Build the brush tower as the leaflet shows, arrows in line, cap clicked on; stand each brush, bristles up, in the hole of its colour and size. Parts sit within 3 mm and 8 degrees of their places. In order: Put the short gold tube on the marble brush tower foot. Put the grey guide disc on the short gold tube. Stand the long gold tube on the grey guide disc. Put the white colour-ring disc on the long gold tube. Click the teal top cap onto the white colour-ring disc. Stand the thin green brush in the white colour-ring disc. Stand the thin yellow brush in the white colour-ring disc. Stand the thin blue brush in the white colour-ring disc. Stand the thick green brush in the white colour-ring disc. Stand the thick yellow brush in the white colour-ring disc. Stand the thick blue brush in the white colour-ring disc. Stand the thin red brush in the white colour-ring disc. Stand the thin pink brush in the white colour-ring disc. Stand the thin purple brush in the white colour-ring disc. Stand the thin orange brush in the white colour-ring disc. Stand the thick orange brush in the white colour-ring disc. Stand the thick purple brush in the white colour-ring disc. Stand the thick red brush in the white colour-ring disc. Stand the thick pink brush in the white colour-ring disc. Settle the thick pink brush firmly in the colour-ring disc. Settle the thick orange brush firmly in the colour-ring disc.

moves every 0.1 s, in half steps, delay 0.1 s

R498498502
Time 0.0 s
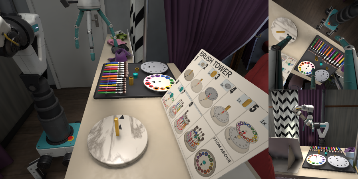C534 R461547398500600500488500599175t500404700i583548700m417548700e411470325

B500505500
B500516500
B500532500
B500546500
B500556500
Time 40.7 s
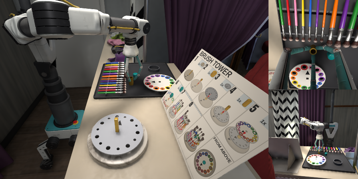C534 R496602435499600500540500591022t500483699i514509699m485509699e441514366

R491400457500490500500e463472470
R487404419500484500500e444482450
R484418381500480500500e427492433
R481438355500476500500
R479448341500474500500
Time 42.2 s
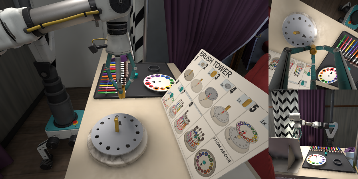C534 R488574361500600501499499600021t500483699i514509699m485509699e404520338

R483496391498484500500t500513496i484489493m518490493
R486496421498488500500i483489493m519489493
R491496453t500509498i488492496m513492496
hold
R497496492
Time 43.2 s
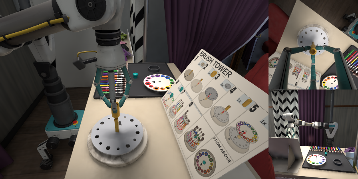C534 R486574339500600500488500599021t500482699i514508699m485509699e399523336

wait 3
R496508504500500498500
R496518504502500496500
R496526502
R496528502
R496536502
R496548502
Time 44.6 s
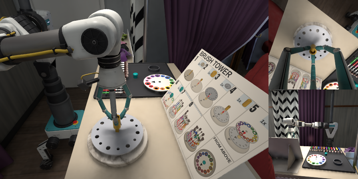C534 R486589339501600501488499599021t500482699i514508699m485509699e396528335

hold
hold
hold
R498498502
hold
Rt500507498i492494497m510495496
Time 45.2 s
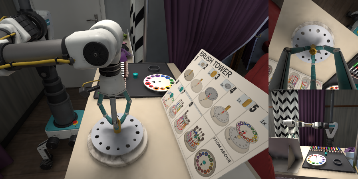C534 R485593339501600501488499599021t500482699i514508699m485509699e395529334

R498498502t500502499i497498499m503498499
Rt500499500i500501500m499500500
Rt500499500i501501500m499500500
Rt500498500i501501500m498501500
R496496502t500498500i502501500m498501500
R496490502t500495500i505503500m495503500
R496470502t500489500i510506500m490506500
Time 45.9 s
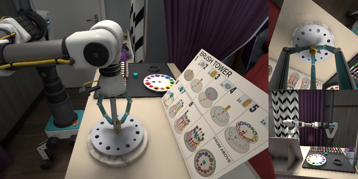C534 R486594339501600501488499599027t500479699i516510699m482510700e395529334

R497448506t500485500i514508500m487508500
R499428524500496500500t500483501i515509501m486509500
R499420552500492500500t500483501i515509501m485508500
R498440597498484500500t500483500i515509500m485508500e519476510
R498466637498478500500t500484500i515509500m485509500e527476511
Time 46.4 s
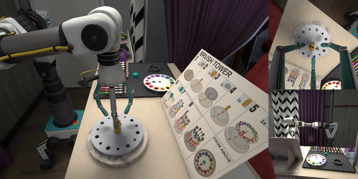C534 R485585341502600501487499599072t500456700i536521700m464521700e396528335

R497490665498472500500t500484500i515509500m485509500e536474514
R497502679500470502500t500484500i515508500m485509500e544474518
R497506683500470502500t500484499i515508499m485508499e553470523
R499506683502470502500t500484499i515508499m486508499e563466530
R503508683502470502500t500484500i515509500m486508500e574462538
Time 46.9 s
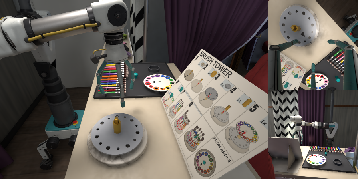C534 R486582370501600500470501596129t500428700i561535700m439535700e403522338

R513508682502470502500t500484500i514508500m486509500e586456549
R538508673502472500500t500484499i514508499m486508499e603458566
R567508660502474500500t500484495i513508495m486508495e615456582
R603508636502478500500t500484492i514508492m486508492e625468598
R630508613500482500500i510506493m490506493e626474611
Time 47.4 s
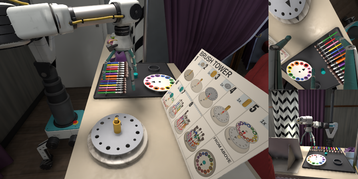C534 R491583404500600500453500588175t500400697i585549698m415549698e421513348

R649506595500486500500
R658506586500488498500t500499499
R661508580502490498500
R655512576502490498500
R629530563502490496500
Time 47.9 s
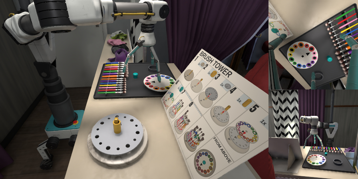C534 R518585423499600500444499583175t500390691i595555691m405555691e445510373

R597548546500492496500
R559558528500494496500
R530554513
R513538505
hold
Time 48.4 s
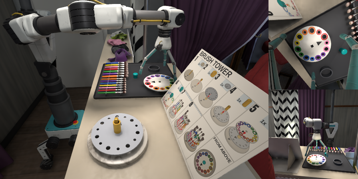C534 R537594432499600500440499580175t500390691i595555691m405555691e457517391

R498506500500498498500
hold
hold
hold
hold
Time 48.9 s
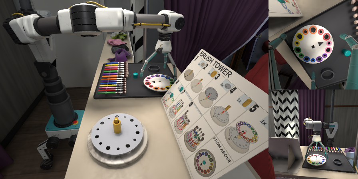C534 R538597432500600500439500579175t500390691i595555691m405555691e458518391

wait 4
R498510500
R498524500
R498538500
R498544500
R498542502
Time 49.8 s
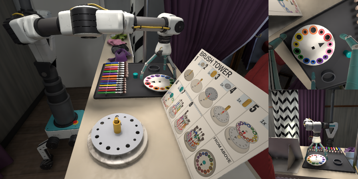C534 R538601432500600500439500579175t500390691i595555691m405555691e458519391

R496536502
R496524502
hold
hold
hold
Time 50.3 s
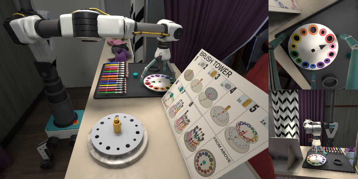C534 R538607432500600500439500579175t500390691i595555691m405555691e458522391

hold
Rt500503502i497498502m502499502
Rt500509506i493496506m507496506
Rt500512508i490494508m510494508
Rt500512506i489494506m511493506
Rt500502501i496498502m504498502
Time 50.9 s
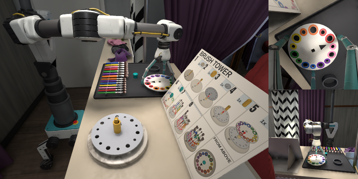C534 R538607432500600500439500579175t500400698i587550698m413550698e458523391

Rt500507502i491495503m509495503
Rt500516504i480488506m520488506
Rt500524506i470482508m530482508
R496494502
R494476501500502500500
R488456499500506500500
R463434490500518500500e481462468
R433424479500534500500e461452438
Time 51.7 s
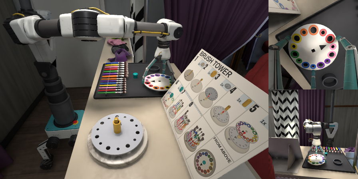C534 R537605432500600500440500580175t500403698i584549698m415549698e458521390

R408424451500550500500e442448408
R398428424500564500500
R402442392500570502500
R412454368500574502500
R420464353500574502500
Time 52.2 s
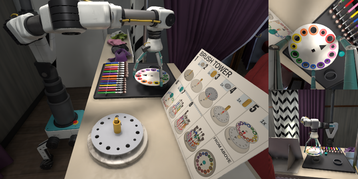C534 R523591422501600500467500595175t500403698i584549698m415549698e447512374

R426468349500574502500
R428470347500574502500e402506408
R428470347500574502500
R428472347500574502500
R427476345500574502500
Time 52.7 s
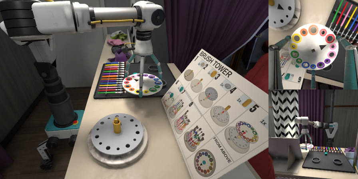C534 R509586392501600500516500599175t500403698i584549698m415549698e428512353

R427484345498576502500
R427490345498576500500
R430496348498574500500
R432500354498572500500
R438504370498564502500i472483507m528481507
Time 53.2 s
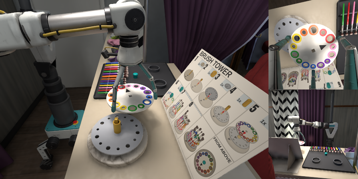C534 R496583362501600500562499579175t500403698i584549698m415549698e409519340

R448504389498556502500
R459500416500542502500
R470498441500530500500
R480498466498518500500
hold
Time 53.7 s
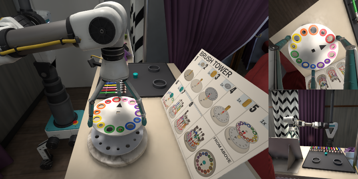C534 R487584341500600501585500552175t500403698i584549698m415549698e398525336

hold
hold
hold
R496504502
R496510502
R496518502
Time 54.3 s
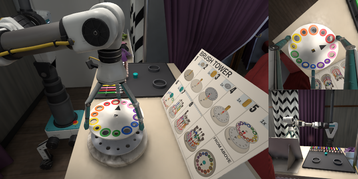C534 R486584339500600500587500549175t500403698i584549698m415549698e397526335

R496520502
R498514502
hold
R498500502
hold
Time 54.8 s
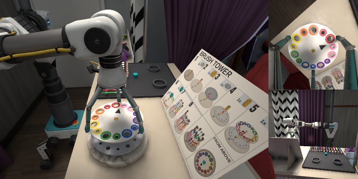C534 R485588339500600500587501549175t500403698i584549698m415549698e397527335

hold
R496504502
R496512502
R496512502
hold
hold
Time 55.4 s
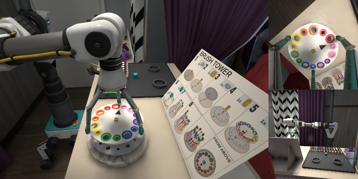C534 R485590338500600500587500549175t500403698i584549698m415549698e396527335

hold
Rt499522506i474483507m529482508
hold
Rt499517505i480488506m522486507
Rt500506502i493496503m507495503
Rt500499500i500501500m499500500
Rt500499500i501500500m499500499
Rt500498500i501500500m499501499
Rt500498499i502501499m499501498
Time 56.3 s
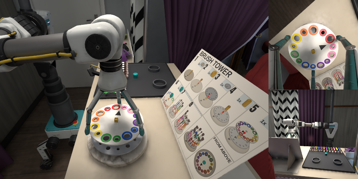C534 R485590339500600500587500549175t500400698i586550698m413550697e396528335

Rt500494497i505503497m495503496
Rt500491494i508505494m490506492
Ri506503495m492504494
Rt500497498m497502498
R498496502m501499502
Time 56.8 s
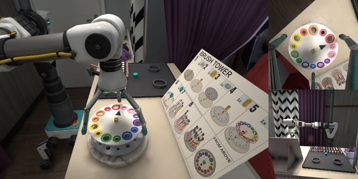C534 R485590339500600500587500549175t500391692i593554692m404555690e396527335

R498484502t500501500
R498472502t500501500m502499502
R496462502
R496464502
R496472502
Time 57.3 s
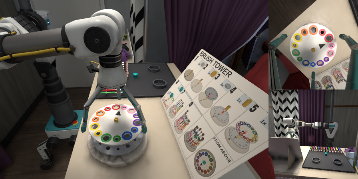C534 R485587339500600500587500549175t500392692i594554692m406554692e397527335

hold
hold
hold
hold
R499482510500498500500t500502502i498499502m503498502
R501468526500494500500t500508505i493496505m507496505e509482507
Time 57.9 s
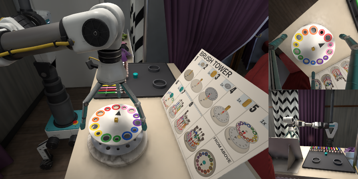C534 R485584339500600500587500549175t500392692i594554692m406554692e397526335

R507468566500488500500t500512507i490494507m510494507
R513480609500482500500t500512505i490494506m510494505
R519494647500476500500t500511502i490494503m510494502
R522504669500472500500t500511501i491495501m510494501
R523506679500470500500t500512500i490494500m510494500e561464530
